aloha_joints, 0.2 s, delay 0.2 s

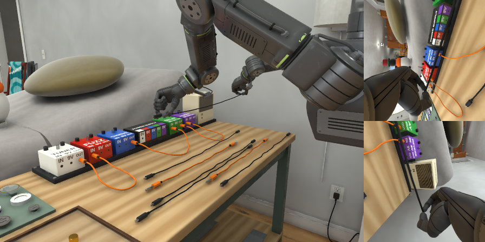R joints 111 66 -116 114 42 -79 39, 540 -401 937, 2 -64 -77, 100 3 0, 0, tips 14 31 91, 16 46 92, 6 37 56, -8 35 50, -18 34 46. L joints 128 15 -138 108 70 -75 75, 548 171 937, 2 64 -77, -100 4 0, 0, tips 14 -30 91, 16 -46 92, 5 -37 57, -9 -35 50, -18 -34 46. Torso joints 625. Base. Camera -16 791 1135, 59 -77 -25, -79 -61 -1
[2.241, 0.267, -2.411, 1.886, 1.225, -1.309, 1.302, 0.00, 0.014, -0.030, 0.091, 0.016, -0.046, 0.092, 0.005, -0.037, 0.057, -0.009, -0.035, 0.050, -0.018, -0.034, 0.046, 1.945, 1.160, -2.029, 1.981, 0.730, -1.382, 0.685, 0.00, 0.014, 0.031, 0.091, 0.016, 0.046, 0.092, 0.006, 0.037, 0.056, -0.008, 0.035, 0.050, -0.018, 0.034, 0.046, 0.625, 0.000, 0.000, 0.000]

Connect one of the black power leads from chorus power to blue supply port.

[2.239, 0.277, -2.416, 1.885, 1.194, -1.278, 1.275, 0.00, 0.015, -0.034, 0.089, 0.016, -0.043, 0.090, 0.005, -0.037, 0.057, -0.009, -0.035, 0.050, -0.018, -0.034, 0.046, 1.930, 1.109, -2.017, 1.986, 0.735, -1.383, 0.702, 0.00, 0.015, 0.034, 0.089, 0.017, 0.042, 0.090, 0.006, 0.037, 0.056, -0.008, 0.035, 0.050, -0.018, 0.034, 0.046, 0.625, 0.000, 0.000, 0.000]
